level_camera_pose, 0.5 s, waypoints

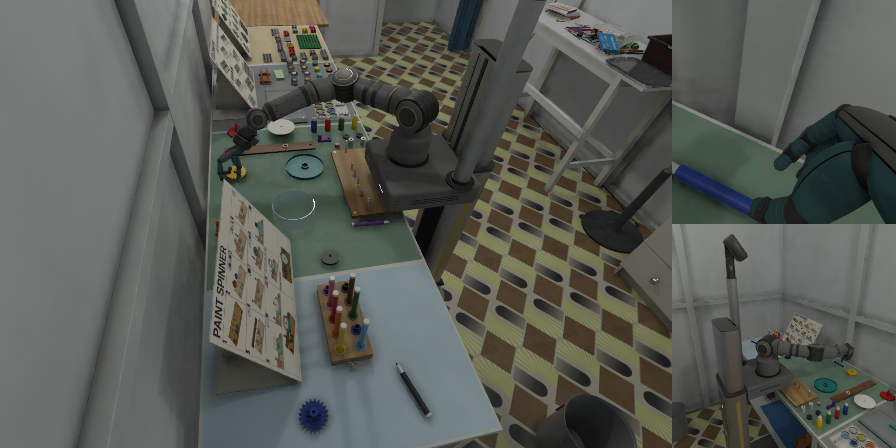R -309 797 900, 10 87 -49, -98 0 -20, 17, tips 13 19 105, 13 60 105, 5 37 62. Base. Camera 858, 4 74 67, 100 -5 0
R423699475510587451402500480017t500500500i500500500m500500500 B500500500

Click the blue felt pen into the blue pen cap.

R423708475510587451402500479011t500502500i500499500m500499500
